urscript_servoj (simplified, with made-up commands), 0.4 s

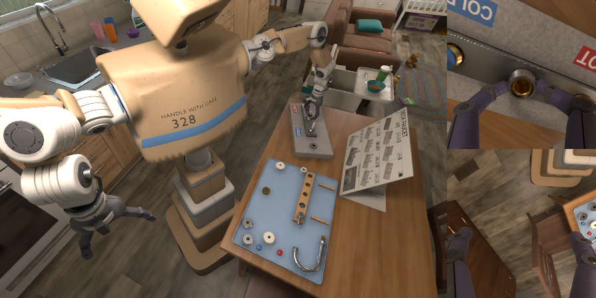R joints 150 49 -129 127 -76 34 69, 296 -336 1163, 0 0 -100, 0 100 0, 126, tips 0 -74 146, 0 74 147. L joints 49 95 -122 69 -18 22 64, 51 711 834, 0 1 -100, -96 28 0, 33, tips 0 26 145, 0 -24 146. Torso joints 596. Base. Camera 577 -229 1663, -55 35 -76, 56 83 -2
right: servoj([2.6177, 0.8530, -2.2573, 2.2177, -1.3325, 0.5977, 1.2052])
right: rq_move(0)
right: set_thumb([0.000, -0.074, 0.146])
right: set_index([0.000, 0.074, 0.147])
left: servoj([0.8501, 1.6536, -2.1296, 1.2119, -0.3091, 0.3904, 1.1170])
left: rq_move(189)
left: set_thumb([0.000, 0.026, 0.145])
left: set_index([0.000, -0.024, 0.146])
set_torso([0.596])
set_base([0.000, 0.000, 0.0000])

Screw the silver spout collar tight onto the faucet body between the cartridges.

right: servoj([2.6185, 0.8538, -2.2573, 2.2185, -1.3328, 0.5979, 1.2053])
left: servoj([0.7184, 1.6475, -2.0301, 1.2147, -0.2779, 0.3997, 0.2021])
left: rq_move(219)
left: set_thumb([0.000, 0.008, 0.139])
left: set_index([0.000, 0.001, 0.137])
